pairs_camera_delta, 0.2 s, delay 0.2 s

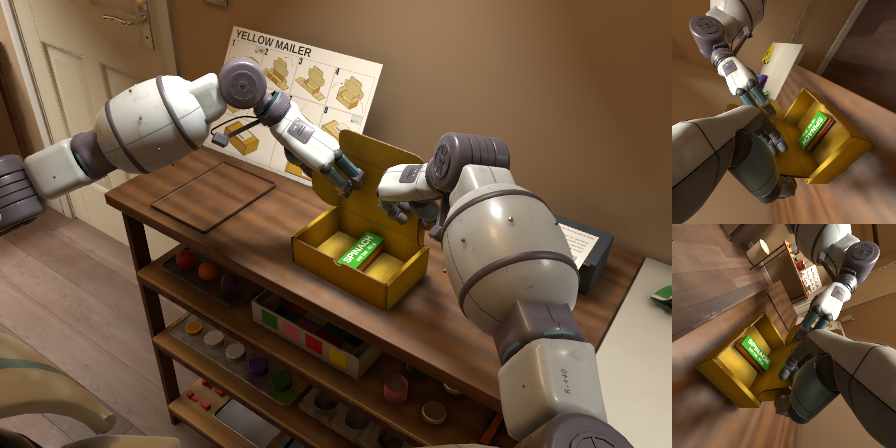R 138 -9 1097, 27 45 85, -81 -38 45, 28, tips 20 36 152, 30 81 153, 6 87 154. L -9 -78 1188, 32 47 82, -78 -35 51, 46, tips 20 -26 153, 29 -91 154, 6 -94 154. Base. Camera 1624, 1 -81 -59

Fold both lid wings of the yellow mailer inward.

R: position x=-13 y=-2 z=+2 rotation rx=-0.5 ry=+8.4 rz=+9.2 grip=-13 thumb thumb_x=+3 thumb_y=+12 thumb_z=-3 index index_x=+0 index_y=-6 index_z=-1 middle middle_x=+0 middle_y=-6 middle_z=-1 | L: position x=+6 y=+6 z=-9 rotation rx=-2.1 ry=-9.4 rz=-7.3 grip=-10 thumb thumb_x=+1 thumb_y=-6 thumb_z=-1 index index_x=+0 index_y=+5 index_z=+0 middle middle_x=+0 middle_y=+4 middle_z=+0 | base forward=+0 left=+0 turn_left=+0.0
